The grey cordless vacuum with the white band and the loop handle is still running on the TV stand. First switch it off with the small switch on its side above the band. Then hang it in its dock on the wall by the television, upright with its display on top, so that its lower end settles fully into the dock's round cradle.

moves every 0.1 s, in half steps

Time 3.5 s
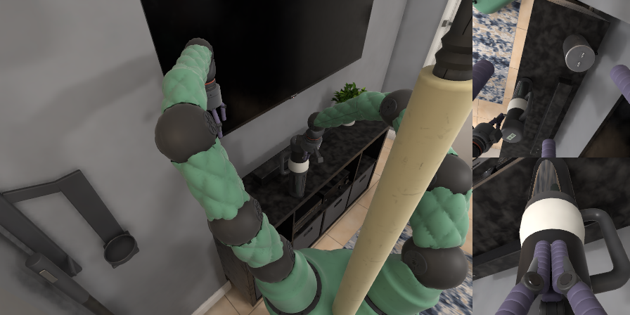C540 R560697472494596526428514432002e597591389 L468613423500600500400500508102e472559335

R501532498
R503522497
hold
hold
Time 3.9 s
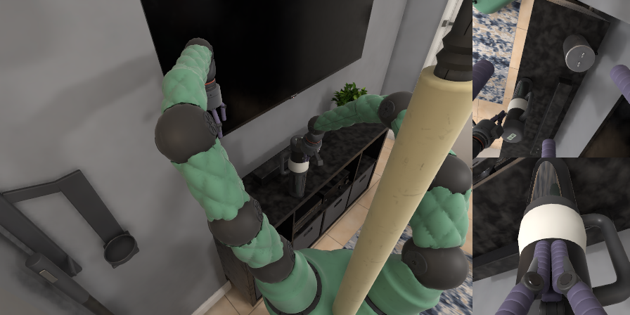C540 R560701472493596527428514432002e597593391 L468613423500600500400500508102e472559335

R501502496
hold
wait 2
R506496472
R516490448500498500500 L506502500
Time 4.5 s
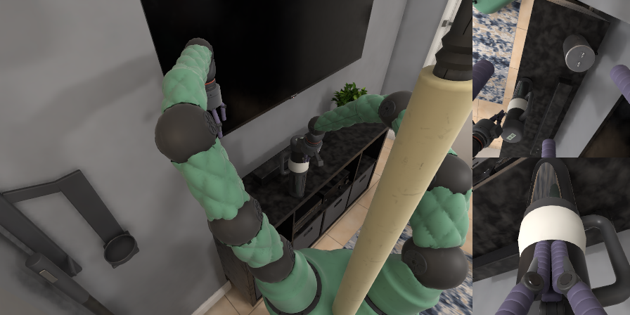C540 R560701471493596527428514432002e597593390 L468613423500600500400500508102e472559335

R534482434500486500500 L524514511500502500500
R551476438500474500500 L548526527500504500500
R561476457500462500500 L574544548500506500500
R563478475500458500500 L592554563502508501500
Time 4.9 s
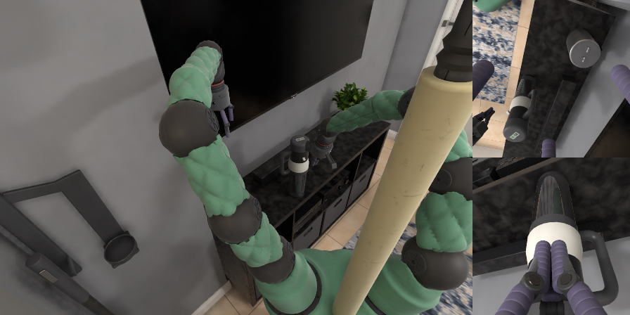C540 R568696461489596526440515422002e604586383 L476618428500600499401500510102e473559339

R561482485500456500500 L599562570502510501500
R561482487498454499500 L601562571502510501500
R561480487500454500500 L602564569500510500500
R561480487500454500500 L604562570501510498500
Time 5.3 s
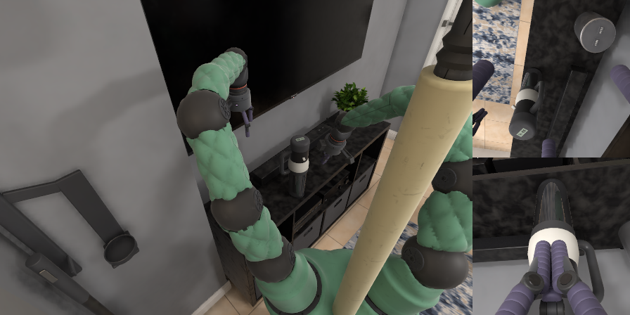C540 R579693459483596522462514408002e612583380 L492628441499600499401500516102e477562353

R561482487500454500500 L603564572503510499500
R561482487500454500500 L603564572503510499500
R561482487500454500500 L603564572502510501500
R561480487500454500500 L603564572502510501500
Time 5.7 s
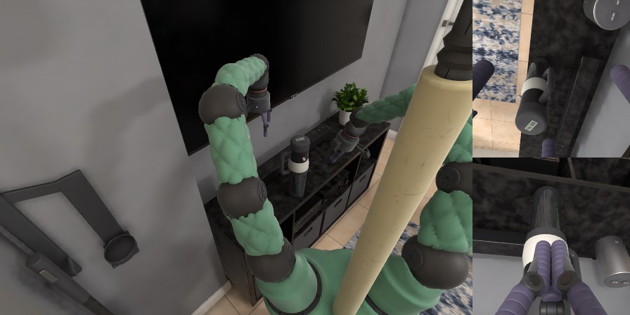C540 R587690458478596518484514402002e618582378 L507637452500600499402500521102e484567368

R561480487500454500500 L603564572503508499500
R561482487501454498500 L603564572503508499500
R561482487501454498500 L601564571503508499500
R561482487501454498500 L601564573503510499500
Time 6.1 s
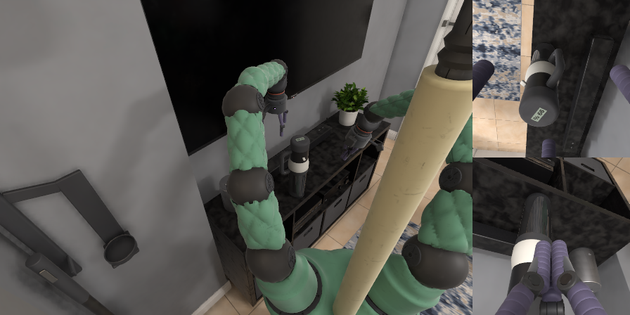C540 R598687456475596512511515402002e624581376 L525648465499600500403500526102e495575383

R559480486500454500500 L601564573501510498500
R559480486500454500500 L601564573501510498500
R556482487500456500500 L598566570503510499500
R554484488500458500500 L593568566503508499500
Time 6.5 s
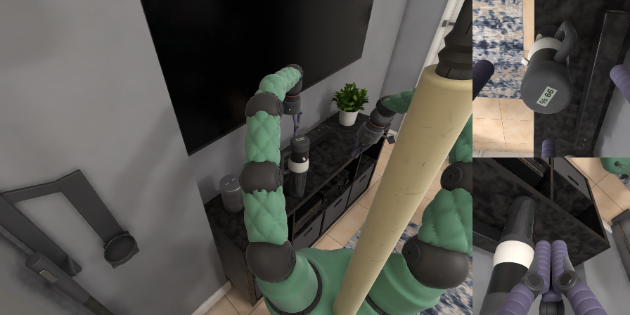C540 R609683455472596504539515409002e628582375 L543660479500600499405500532102e508588397

R545486489500464500500 L581576557503508499500
R533490491499472497500 L569580550
R519494495 L550576536
L531564525
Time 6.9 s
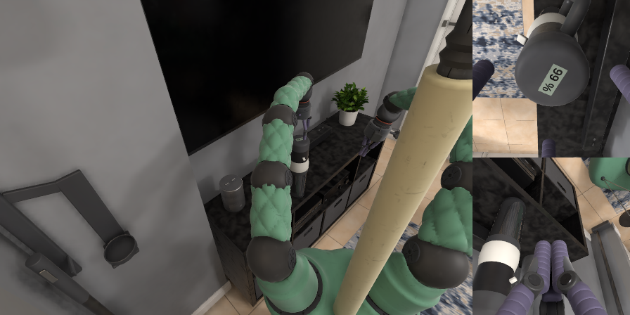C540 R615682454472596499553514416002e630583375 L555672487500600499406500535102e520603406

R500500496500498500500 L515542512
hold
R497500497
hold
hold
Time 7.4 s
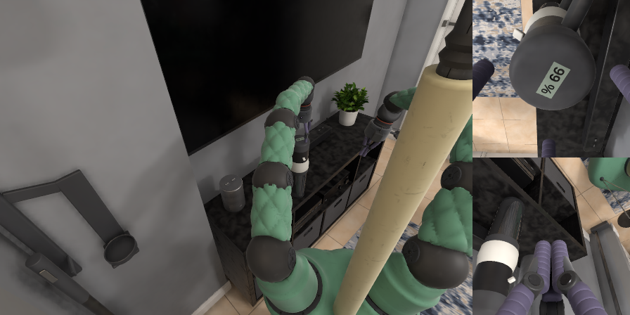C540 R615681453472596499553515416002e630583375 L556676489500600500406500535102e522607408

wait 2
R496500499 L495502496
R494500498 L494502493
hold
R494500498
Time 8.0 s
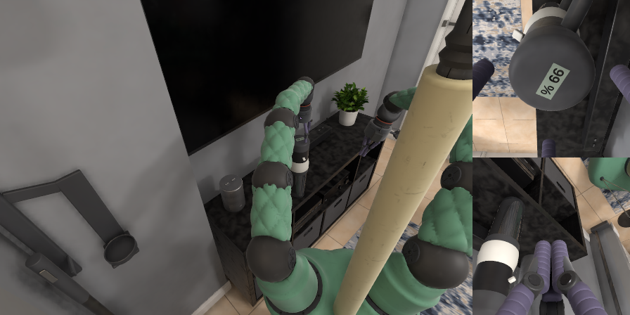C540 R615681454472596499553515416002e630583376 L556676488500600500406500535102e521607408

hold
hold
hold
R497500497500500500540 L497520497
R497500497500500500540 L497538497
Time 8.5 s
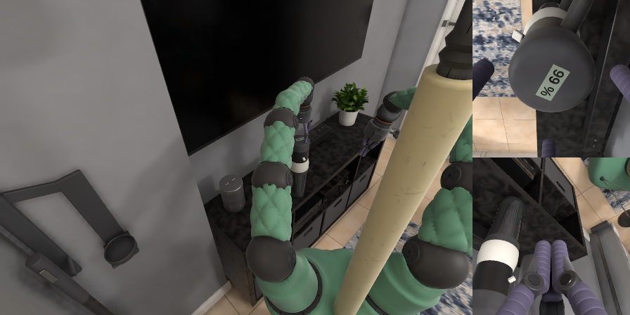C540 R614681454472596499553515416002e630583376 L556677488500600500406500535102e521607408

R497502497500500500540 L497554497
R498502499500500500540 L496558499
R499502497500500500540 L496558499
R499500497500500500540 L497556497
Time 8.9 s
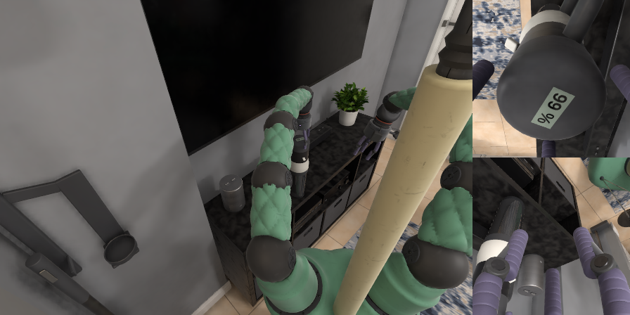C540 R615681454472596499553515416055e630583376 L556687489500600500406500535102e521610409

R499500497500500500540 L497552497
R497500497500500500537 L497546497
L497532497
hold
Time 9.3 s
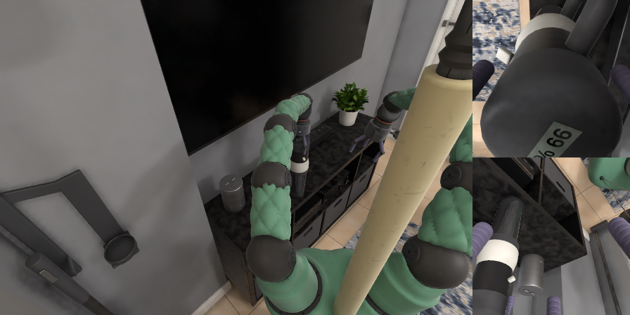C540 R614681454472596499553515416101e630583376 L556694489500600500406500535102e521613410

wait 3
L497500497500500500460
L497500497500500500460
L497500497500500500460
hold
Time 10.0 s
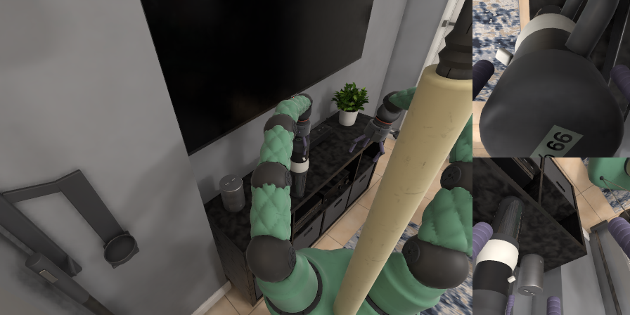C540 R614681453472596499553515416101e630583376 L556694488500600500406500535102e521613410

hold
L499502497500500500460
L499502497500500500490
L499502497500500500490
L497502497500500500490
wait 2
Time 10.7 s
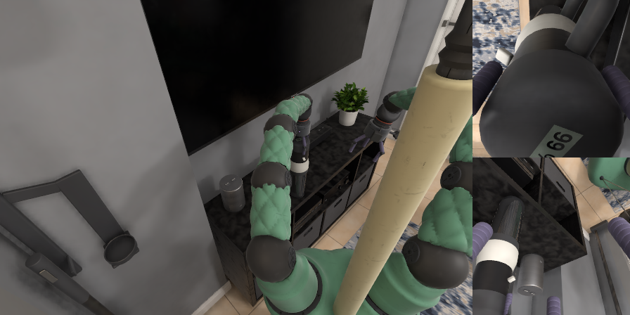C540 R614681453472596499553515416101e630583376 L556694488500600500406500535091e521613410

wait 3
R498496499 L499498497
R498482499e500484504 L499484497e503490503
R498464499e499468504 L499464497e503474503
R497448497e499452502 L499444497e504456501
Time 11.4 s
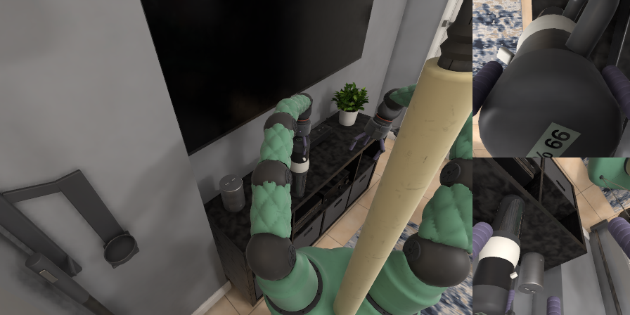C540 R615678454472596499553514416101e630581376 L556693488500600499406500535091e521612410

R498442495e497450501 L496426500e503446499
R498444493e498450506 L496424499e504446501
R498460495e500458511 L497436497e504454501
hold
